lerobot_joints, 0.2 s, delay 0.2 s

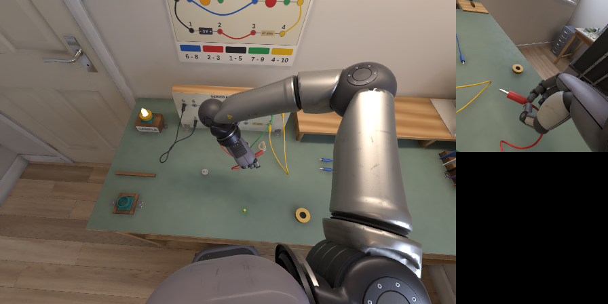R joints 106 26 57 104 113 99 63, 382 -126 158, 21 -39 -90, -95 -28 -10, 0, tips 14 29 91, 16 43 92, 6 37 56, -8 35 50. Torso joints 826. Base. Head -8 60. Camera 117 -11 682, 50 -7 -87, -14 -99 0
{"j1.pos": 105.5, "j2.pos": 25.7, "j3.pos": 57.4, "j4.pos": 104.0, "j5.pos": 112.7, "j6.pos": 98.5, "j7.pos": 63.0, "grip.pos": 0, "thumb_x.pos": 14.3, "thumb_y.pos": 28.9, "thumb_z.pos": 91.0, "index_x.pos": 16.5, "index_y.pos": 42.9, "index_z.pos": 92.0, "middle_x.pos": 5.7, "middle_y.pos": 37.5, "middle_z.pos": 56.0, "ring_x.pos": -8.4, "ring_y.pos": 34.8, "ring_z.pos": 49.7, "t1.pos": 825.7, "forward.pos": 0.0, "left.pos": 0.0, "turn_left.pos": 0.0, "pan.pos": -8.3, "tilt.pos": 59.9}

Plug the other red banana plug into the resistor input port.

{"j1.pos": 105.1, "j2.pos": 24.0, "j3.pos": 54.7, "j4.pos": 104.0, "j5.pos": 99.5, "j6.pos": 96.1, "j7.pos": 45.3, "grip.pos": 1, "thumb_x.pos": 14.6, "thumb_y.pos": 33.2, "thumb_z.pos": 89.4, "index_x.pos": 17.0, "index_y.pos": 38.7, "index_z.pos": 89.5, "middle_x.pos": 5.7, "middle_y.pos": 37.5, "middle_z.pos": 56.1, "ring_x.pos": -8.4, "ring_y.pos": 34.8, "ring_z.pos": 49.0, "t1.pos": 825.7, "forward.pos": 0.0, "left.pos": 0.0, "turn_left.pos": 0.0, "pan.pos": -8.4, "tilt.pos": 59.9}
